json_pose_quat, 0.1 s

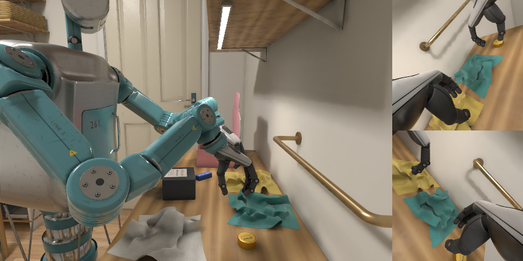R 548 -84 100, 0 0 -100, 98 18 -1, 40, tips 15 19 124, 21 74 125, 4 74 126. L 546 128 103, -1 0 -100, -90 44 1, 40, tips 15 -19 124, 21 -74 125, 4 -74 125. Base. Camera 480 -686 378, -6 98 -19, 100 6 0
{"right": {"position": [0.548, -0.084, 0.100], "rotation": [0.000, -0.642, -0.767, 0.003], "gripper": 0.040, "thumb": [0.015, 0.019, 0.124], "index": [0.021, 0.074, 0.125], "middle": [0.004, 0.074, 0.126]}, "left": {"position": [0.546, 0.128, 0.103], "rotation": [0.002, 0.529, -0.849, -0.003], "gripper": 0.040, "thumb": [0.015, -0.019, 0.124], "index": [0.021, -0.074, 0.125], "middle": [0.004, -0.074, 0.125]}, "base": [0.000, 0.000, 0.000]}

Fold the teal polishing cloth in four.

{"right": {"position": [0.556, -0.082, 0.086], "rotation": [0.000, -0.648, -0.761, 0.003]}, "left": {"position": [0.560, 0.098, 0.087], "rotation": [-0.002, 0.514, -0.858, -0.001], "thumb": [0.015, -0.018, 0.124]}}
